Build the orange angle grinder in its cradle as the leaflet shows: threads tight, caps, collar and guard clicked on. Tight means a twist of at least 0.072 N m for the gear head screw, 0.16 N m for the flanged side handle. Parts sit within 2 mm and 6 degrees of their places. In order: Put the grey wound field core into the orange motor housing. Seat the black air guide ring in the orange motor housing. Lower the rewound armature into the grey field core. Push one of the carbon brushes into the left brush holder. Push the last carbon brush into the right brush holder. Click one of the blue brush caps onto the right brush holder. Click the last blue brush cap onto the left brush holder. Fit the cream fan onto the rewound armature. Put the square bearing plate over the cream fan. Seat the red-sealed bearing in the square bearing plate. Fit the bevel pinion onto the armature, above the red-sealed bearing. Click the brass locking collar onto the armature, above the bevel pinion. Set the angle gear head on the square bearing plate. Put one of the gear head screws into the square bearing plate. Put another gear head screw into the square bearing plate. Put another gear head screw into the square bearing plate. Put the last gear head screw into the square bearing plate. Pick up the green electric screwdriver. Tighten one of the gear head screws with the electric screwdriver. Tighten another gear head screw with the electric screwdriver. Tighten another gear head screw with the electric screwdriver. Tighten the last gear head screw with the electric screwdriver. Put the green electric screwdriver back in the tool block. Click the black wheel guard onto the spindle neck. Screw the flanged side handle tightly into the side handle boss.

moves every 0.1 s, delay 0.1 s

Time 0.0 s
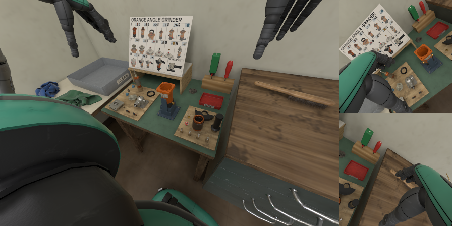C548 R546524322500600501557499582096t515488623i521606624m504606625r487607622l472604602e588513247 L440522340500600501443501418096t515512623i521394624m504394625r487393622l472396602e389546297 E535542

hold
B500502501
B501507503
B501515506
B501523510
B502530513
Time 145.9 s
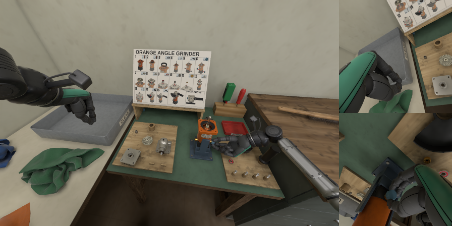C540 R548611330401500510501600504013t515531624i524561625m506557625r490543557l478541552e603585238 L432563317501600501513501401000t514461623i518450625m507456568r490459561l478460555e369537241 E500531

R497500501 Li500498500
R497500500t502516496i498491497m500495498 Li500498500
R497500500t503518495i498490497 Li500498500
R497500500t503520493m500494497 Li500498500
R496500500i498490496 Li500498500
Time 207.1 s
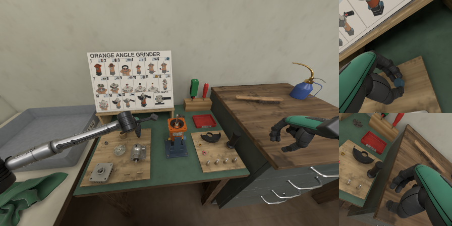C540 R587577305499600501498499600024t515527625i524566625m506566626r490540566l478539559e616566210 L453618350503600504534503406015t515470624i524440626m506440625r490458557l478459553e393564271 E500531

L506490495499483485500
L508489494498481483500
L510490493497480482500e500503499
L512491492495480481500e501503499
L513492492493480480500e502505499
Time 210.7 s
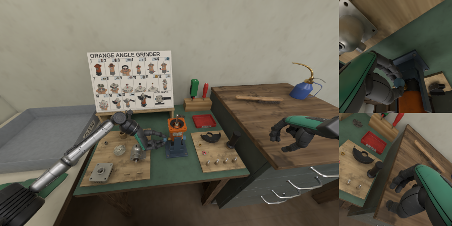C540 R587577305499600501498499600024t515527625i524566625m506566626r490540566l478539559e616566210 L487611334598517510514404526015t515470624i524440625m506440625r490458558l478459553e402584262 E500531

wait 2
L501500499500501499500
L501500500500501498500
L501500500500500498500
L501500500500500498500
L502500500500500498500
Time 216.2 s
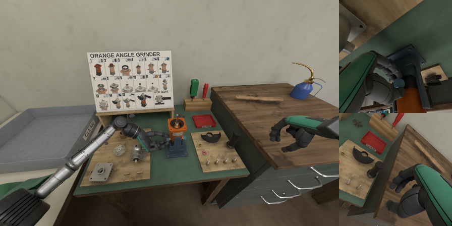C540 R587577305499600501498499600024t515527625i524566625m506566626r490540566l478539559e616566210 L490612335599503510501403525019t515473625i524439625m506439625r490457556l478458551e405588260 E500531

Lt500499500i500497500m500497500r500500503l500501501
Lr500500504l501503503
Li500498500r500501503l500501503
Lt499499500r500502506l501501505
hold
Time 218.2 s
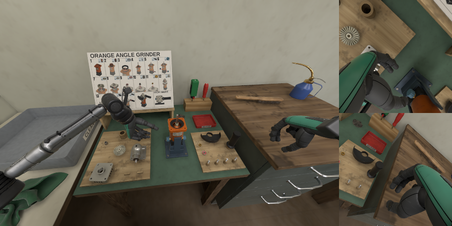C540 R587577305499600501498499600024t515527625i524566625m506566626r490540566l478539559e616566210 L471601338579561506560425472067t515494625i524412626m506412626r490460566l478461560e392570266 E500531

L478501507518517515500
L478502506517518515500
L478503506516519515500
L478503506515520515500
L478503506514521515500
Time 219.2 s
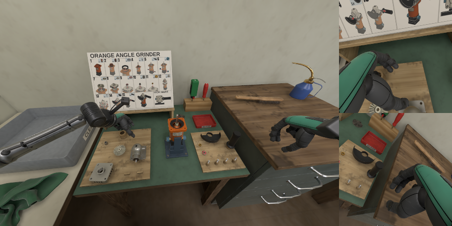C540 R587577305499600501498499600024t515527625i524566625m506566626r490540566l478539559e616566210 L447605344539592503535488407068t515495625i524412626m506412626r490460566l478461560e380560256 E500531

L478504506507525514500
L478504506505525514500
L479505506504525514500
L481505505503523513500
L484503505501519511500
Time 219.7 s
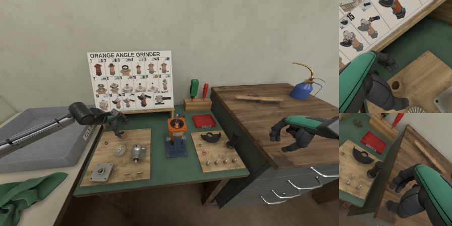C540 R587577305499600501498499600024t515527625i524566625m506566626r490540566l478539559e616566210 L433608348512599501485502401068t515495625i524412626m506412626r490460566l478461560e376556253 E500531

L488502504501515508500
L492502502501510505500
L496501501500505503500
L499500500
hold
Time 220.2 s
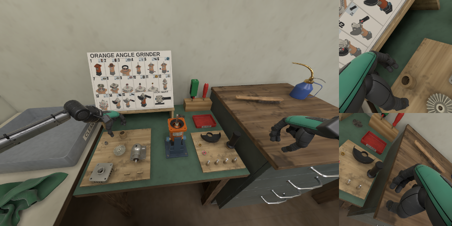C540 R587577305499600501498499600024t515527625i524566625m506566626r490540566l478539559e616566210 L428609349501600500466501406068t515495625i524412626m506412626r490460566l478461560e377555254 E500531

hold
B499499501
B496493505
B491484512
B486474520
B482468525
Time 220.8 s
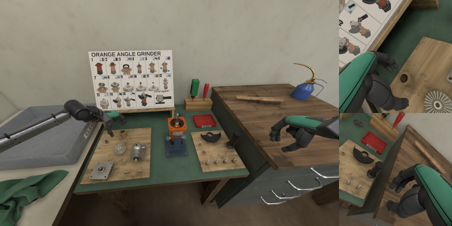C540 R587577305500600501498499600024t515527625i524566625m506566626r490540566l478539559e617566209 L428610349501600500466500406068t515495625i524412626m506412626r490460566l478461560e378555253 E500531

B481465527
B482467525
B486474521
B491483514
hold
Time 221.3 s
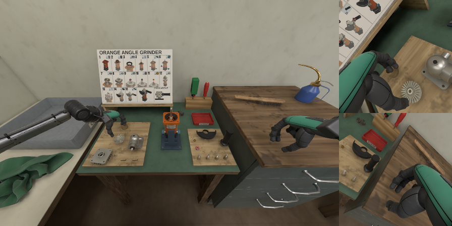C540 R586577305499600501498499600024t515527625i524566625m506566626r490540566l478539559e615566210 L427608349500600501466501406068t515495625i524412626m506412626r490460566l478461560e376555254 E500531

hold
hold
hold
hold
hold
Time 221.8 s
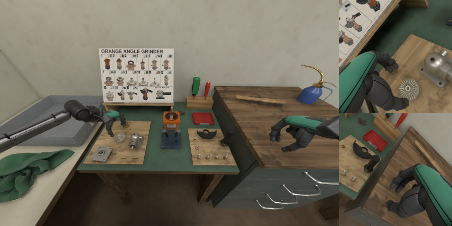C540 R587577305499600501498499600024t515527625i524566625m506566626r490540566l478539559e616566209 L428609349501600500466500406068t515495625i524412626m506412626r490460566l478461560e377555253 E500531

hold
hold
L497511499
L495521499
L495524499
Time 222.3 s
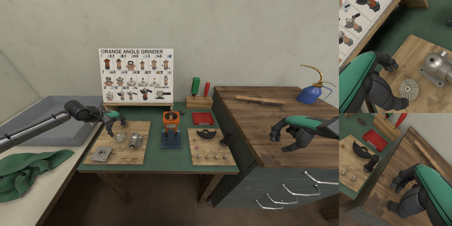C540 R587577305499600501498499600024t515527625i524566625m506566626r490540566l478539559e616566210 L427611349501600500466501406068t515495625i524412626m506412626r490460566l478461560e377555253 E500531

L497520499
L498511499501500500500
L499504499
hold
hold
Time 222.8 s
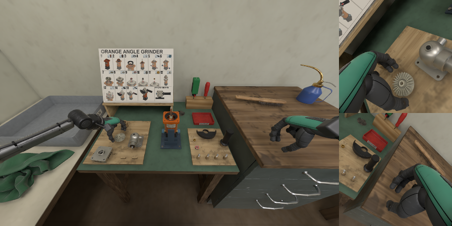C540 R587577305499600501498499600024t515527625i524566625m506566626r490540566l478539559e616566210 L426619349501600501466501406068t515495625i524412626m506412626r490460566l478461560e377558252 E500531

hold
L500504500
L500509500
L500511500
L500509500500499501500
L500505500
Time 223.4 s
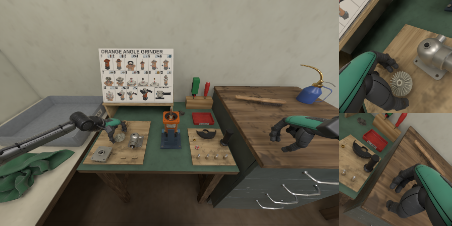C540 R587577305499600501498499600024t515527625i524566625m506566626r490540566l478539559e616566210 L426622349501600501466501406068t515495625i524412626m506412626r490460566l478461560e378559253 E500531

L500502500500500500500
L500500500
Lt500499500i500502500m500503500
Lt500493500i500508500m500508500
Lt500490500i500511500m500512500
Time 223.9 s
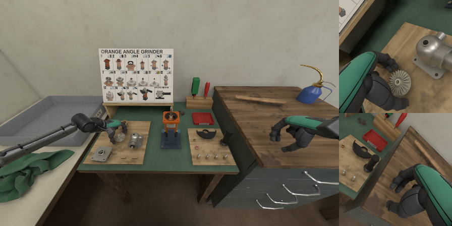C540 R587577305499600501498499600024t515527625i524566625m506566626r490540566l478539559e616566210 L426624349500600501466501406067t515495625i524412626m506413626r490460566l478461560e378559253 E500531

Lt500490500i500505500m500505500
Lt500497500i500505500m500505500
Lt500500499i500502500m500502500
Lt501495499i499505499m500505498r500500498l501500499
Lt501488499i499506499m500507498r500500497l501500497
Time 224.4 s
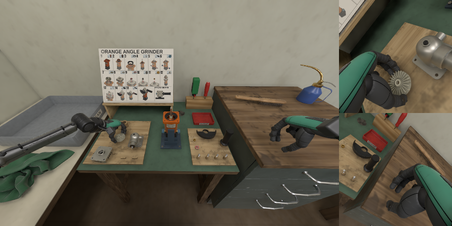C540 R587577305499600501498499600024t515527625i524566625m506566626r490540566l478539559e616566210 L426623349500600501466501406051t515487624i524421626m506422626r490460566l478461560e378559253 E500531

Lt501486499i499507499m500507498r500500497
Lt501485498i500508499m500508498r500500497l501500497
Lr500500497
Lt500486498i499509499r500500497l500500498
Lr500500497l500500498
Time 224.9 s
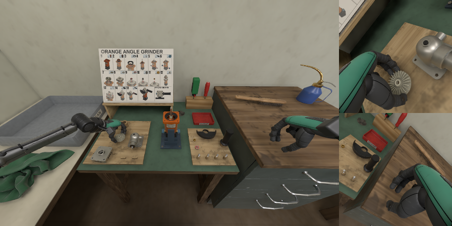C540 R587577305499600501498499600024t515527625i524566625m506566626r490540566l478539559e616566210 L426623349500600501466501406048t515486624i524422625m506423625r490460561l479461555e378559253 E500531

hold
Lr500499497l500499498
hold
L500500499
Lr500499499l500499499
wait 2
L500494499r499499499l500499499
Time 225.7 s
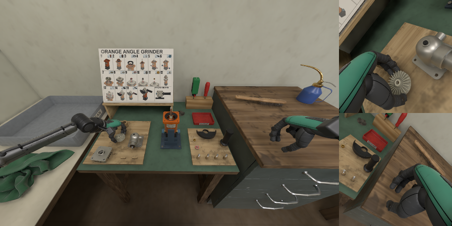C540 R587577305499600501498499600024t515527625i524566625m506566626r490540566l478539559e616566210 L426624349500600501466501406048t515486624i524422625m506423625r490459557l478459552e378559253 E500531

L500490499
L500488499
L500490499
L500494500
hold
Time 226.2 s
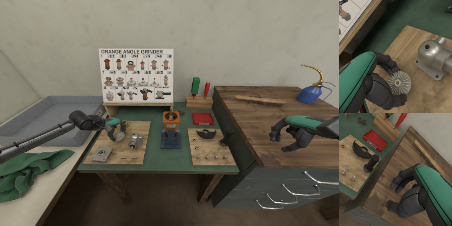C540 R587577305499600501498499600024t515527625i524566625m506566626r490540566l478539559e616566210 L426620348500600501466501406048t515486624i524423625m506423625r490458556l478458551e377558253 E500531

L500499501
hold
hold
hold
L504490500500501500500
L508479499500503500500
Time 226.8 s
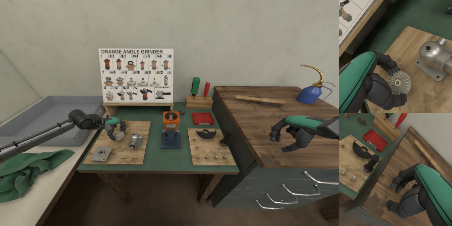C540 R587577305499600501498499600024t515527625i524566625m506566626r490540566l478539559e616566210 L426619348500600501466501406048t515486624i524423625m506423625r490458556l478458551e377558253 E500531

L515471499499504500500
L523467499499506500500
L534462500499507500500
L541459500499508500500e510495521
L547459499499509499500
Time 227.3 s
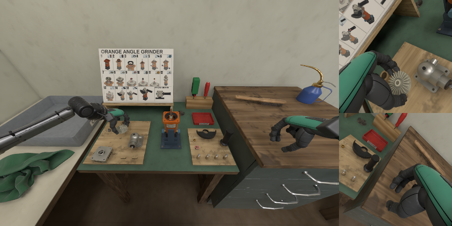C540 R587577305499600501498499600024t515527625i524566625m506566626r490540566l478539559e616566210 L436604348500600500458500409048t515486624i524423625m506423625r490458556l478458551e379556257 E500531

L549459499499509499500
L551461499499509499500
L551462499500509500500
L552464499500508500500
L553465499499508499500
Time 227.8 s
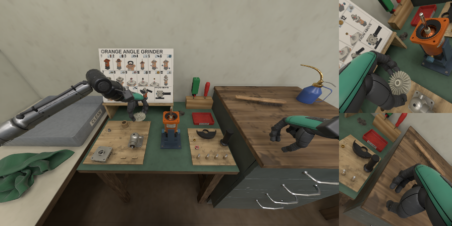C540 R587577305499600501498499600024t515527625i524566625m506566626r490540566l478539559e616566210 L463582348501600499444499417048t515486624i524423625m506423625r490458556l478458551e390554272 E500531

L552468499499508499500e534487529
L549472499500508499500
L543480499500507499500
L536489499500506499500
L524499500500504499500
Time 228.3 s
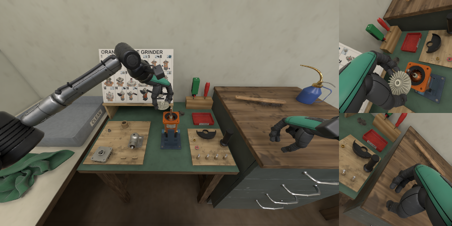C540 R587577305499600501498499600024t515527625i524566625m506566626r490540566l478539559e616566210 L489567348502600497433499426048t515486624i524423625m506423625r490458556l478458551e407549287 E500531

L512507500
L504507500
hold
hold
hold
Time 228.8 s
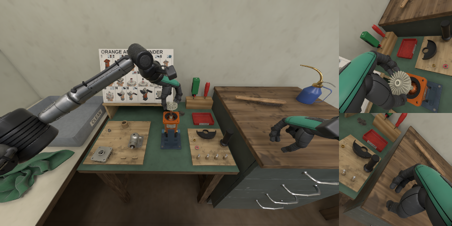C540 R587577305499600501498499600024t515527625i524566625m506566626r490540566l478539559e616566210 L497568348503600497430500429048t515486624i524423625m506423625r490458556l478458551e412549289 E500531

L500501499501500500500
L500502499
L500503499501500501500
L500504500
L500505500
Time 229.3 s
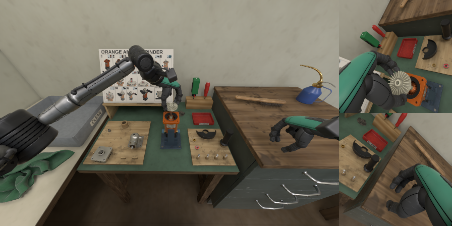C540 R587577305499600501498499600024t515527625i524566625m506566626r490540566l478539559e616566210 L497570348502600498430500429048t515486624i524423625m506423625r490458556l478458551e412550289 E500531

L500506500
L500505500
L500505500
L500505500
L500506500
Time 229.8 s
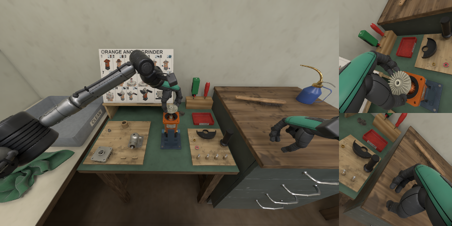C540 R587577305499600501498499600024t515527625i524566625m506566626r490540566l478539559e616566210 L497573348502600498430500429048t515486624i524423625m506423625r490458556l478458551e412551289 E500531

L500505500
L499505499
L499505499
L500505500
L500505500
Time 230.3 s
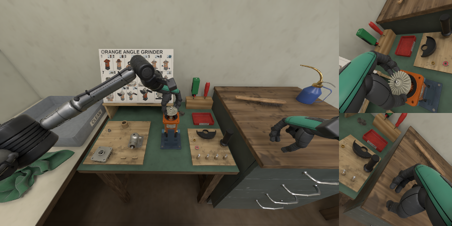C540 R587577305499600501498499600024t515527625i524566625m506566626r490540566l478539559e616566210 L497576348502600498430500429048t515486624i524423625m506423625r490458556l478458551e411553288 E500531

L500505500
L500505500
L500505500
L500505500
L500505500
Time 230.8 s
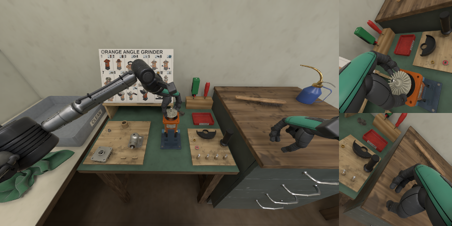C540 R587577305499600501498499600024t515527625i524566625m506566626r490540566l478539559e616566210 L497579348502600498430500429048t515486624i524423625m506423625r490458556l478458551e411554288 E500531

L500505500
L500505499
L500505499
L500505500
L500504500
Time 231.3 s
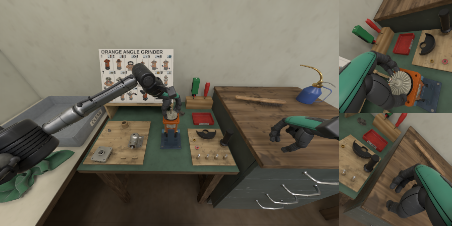C540 R587577305499600501498499600024t515527625i524566625m506566626r490540566l478539559e616566210 L497581348502600498430500429048t515486624i524423625m506423625r490458556l478458551e411555287 E500531

L500503500
hold
Li500508499m500507500r500499500
hold
hold
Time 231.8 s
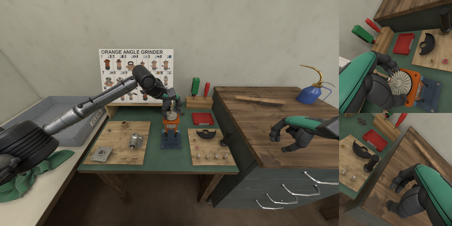C540 R587577305499600501498499600024t515527625i524566625m506566626r490540566l478539559e616566210 L497582348502600499430500429048t515486624i524423625m506423625r490458556l478458551e411556287 E500531

L500500500500500500500
hold
hold
hold
L500500500
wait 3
Lt501489499i499505499m500505499
Lt500497500i500501500m500501500
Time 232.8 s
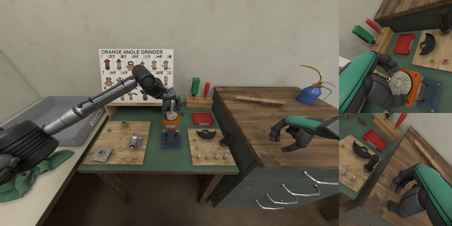C540 R587577305499600501498499600024t515527625i524566625m506566626r490540566l478539559e616566210 L497582348502600499430501429048t515487624i524423625m506423626r490457556l478458551e411556287 E500531

Lt500501500i500499500m500499500
Lt500501500i500499500m500498500
Lt500501500i500498500m500498500
Lt500502500i500497500m500498500
Lt500506500i500493500m500493500r500501502l500501501
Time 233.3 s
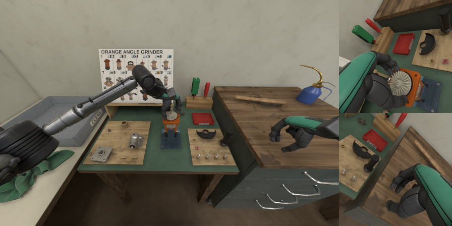C540 R587577305499600501498499600024t515527625i524566625m506566626r490540566l478539559e616566210 L497582348502600499430500429053t515489624i524421625m506421626r490457556l478458551e411556287 E500531

Lt500507500i500491500m500491500l501502503
Lt500504500i499494500r500502506l501502506
Lr500501504l500501504
Ll500500502
Lr500500502l500500502
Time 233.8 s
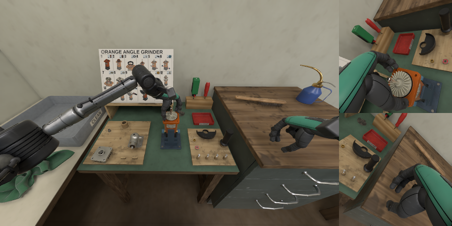C540 R587577305499600501498499600024t515527625i524566625m506566626r490540566l478539559e616566210 L497582348502600499430501429068t515495624i524412625m506412626r490459562l478460556e411556287 E500531

L500497500
L500487499r500500502
L499476499r500500502l501500501
L493468497500498500500r500500502l501500501
L482468494500496500500t500503500i500496500m500496500r500500502
L463485489500492501500t500509500i500491500m500491500l500501501
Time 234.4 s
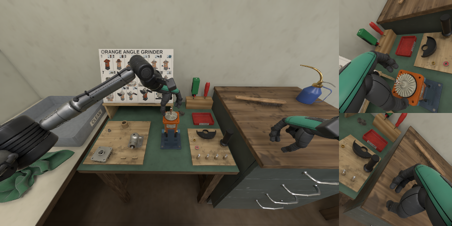C540 R587577305499600501498499600024t515527625i524566625m506566626r490540566l478539559e616566210 L496573347502600499431501428068t515495624i524412625m506412626r490459565l479460559e411552288 E500531

L448503486500489501500
L441518484500488500500i500495500
L441525483499488500500e453504459
L443529484499488500500
L445531484500488501500
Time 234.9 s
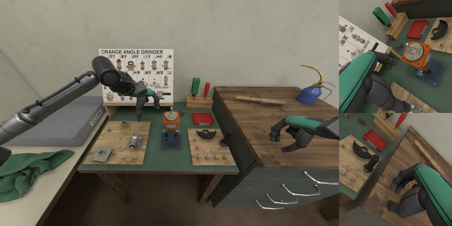C540 R587577305499600501498499600024t515527625i524566625m506566626r490540566l478539559e616566210 L470575340502600500446501416086t515504624i524403626m506403626r490460566l478461560e390553273 E500531

L446533484500488501500
L446533484500488501500
L446534484500487500500
L447535484500487500500
L448536485499488501500
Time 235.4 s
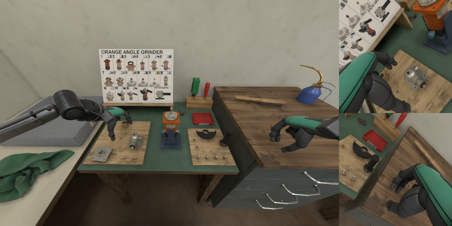C540 R587577305499600501498499600024t515527625i524566625m506566626r490540566l478539559e616566210 L438595330501600501469501405086t515504624i524403626m506403626r490460566l478461560e371547242 E500531

L451537486500489501500
L457536488500489500500
L466533490500491500500
L480527494500494501500
L491520497
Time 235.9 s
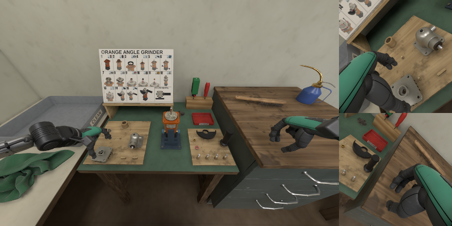C540 R587577305499600501498499600024t515527625i524566625m506566626r490540566l478539559e616566210 L416612324501600501486501401086t515504624i524403626m506403626r490460566l478461560e368540232 E500531

L497511499
hold
hold
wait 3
L500499501
hold
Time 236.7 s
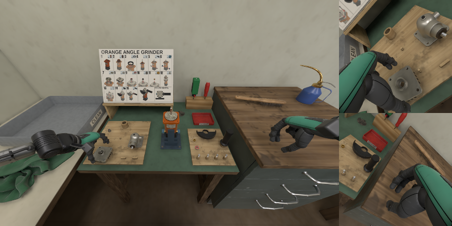C540 R587577305499600501498499600024t515527625i524566625m506566626r490540566l478539559e616566210 L414617323500600501488501401086t515504624i524403626m506403626r490460566l478461560e368540231 E500531

hold
L500501500
L500507500
L499513499500499499500
L499516499
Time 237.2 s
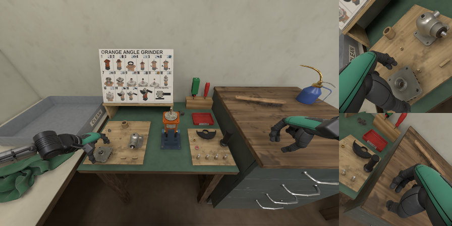C540 R587577305499600501498499600024t515527625i524566625m506566626r490540566l478539559e616566210 L413620323500600501488501401086t515504624i524403626m506403626r490460566l478461560e368542232 E500531

L500514500
L500508500
hold
hold
Lt500497500i500502500m500502500
Lt500492500i500508500m500507500
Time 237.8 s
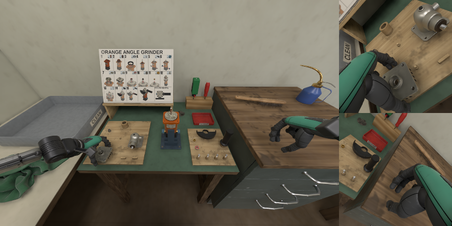C540 R587577305499600501498499600024t515527625i524566625m506566626r490540566l478539559e616566210 L413624323501600501489501401086t515504624i524403626m506403626r490460566l478461560e368543233 E500531

Lt500488500i500511500m500511500
Lt500489500i500511500m500511500
Li500502500m500503499r500500499
Lt501483500i499506500m500506499r500500497l501499498
Lt502472497i499511500m500511498
